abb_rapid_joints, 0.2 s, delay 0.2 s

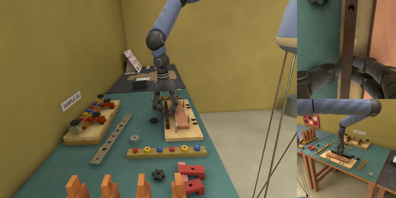R joints 88 39 -123 113 -59 -12 -27, 604 -206 42, -3 1 -100, -99 -13 3, 11, tips 0 -17 176, 15 17 178, -15 17 178. Torso joints 876. Camera 511 585 426, 21 -91 -36, -98 -19 -9
MoveAbsJ [87.9,38.6,-122.7,113.0,-59.2,-12.5,-26.7], vmax, fine, tool0;
g_MoveTo 11.3;
Set_thumb [0.0,-17.3,175.7];
Set_index [15.2,16.7,177.6];
Set_middle [-15.2,16.5,177.7];
Set_torso [875.5];

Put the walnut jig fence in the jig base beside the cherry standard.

MoveAbsJ [88.0,38.6,-122.6,113.1,-59.3,-12.4,-26.7], vmax, fine, tool0;
g_MoveTo 14.8;
Set_thumb [0.0,-20.0,176.2];
Set_index [15.2,19.0,178.0];
Set_middle [-15.2,18.9,178.0];
